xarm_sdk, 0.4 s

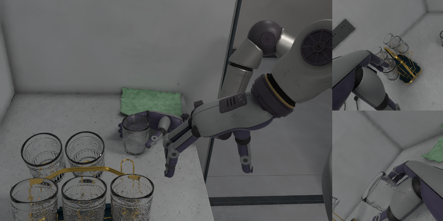R 681 -72 53, 49 87 -8, 87 -49 1, 88, tips 17 -1 137, 27 103 138, 6 104 138, -17 104 134. L 480 247 290, 0 0 -100, -100 -10 0, 106, tips 17 12 136, 28 -115 137, 5 -116 138, -18 -116 134. Camera 502 687 687, 11 -81 -57, -98 -18 7
right.set_servo_cartesian([681.4, -72.4, 53.5, 173.5, -85.3, 66.9])
right.set_gripper_position(709)
right.move_thumb(16.7, -1.2, 137.0)
right.move_index(27.2, 102.5, 138.2)
right.move_middle(5.5, 104.3, 137.9)
right.move_ring(-16.6, 104.2, 133.9)
left.set_servo_cartesian([479.5, 246.7, 290.4, -180.0, 0.0, -84.5])
left.set_gripper_position(850)
left.move_thumb(16.5, 12.1, 135.8)
left.move_index(28.4, -114.9, 137.3)
left.move_middle(5.5, -115.6, 137.8)
left.move_ring(-17.6, -116.0, 133.8)

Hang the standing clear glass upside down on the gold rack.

right.set_servo_cartesian([681.4, -72.5, 53.5, 173.4, -85.3, 66.9])
right.set_gripper_position(424)
right.move_thumb(16.7, 17.4, 137.0)
right.move_index(26.2, 93.0, 138.3)
right.move_middle(5.5, 85.0, 138.0)
right.move_ring(-14.9, 86.2, 134.0)
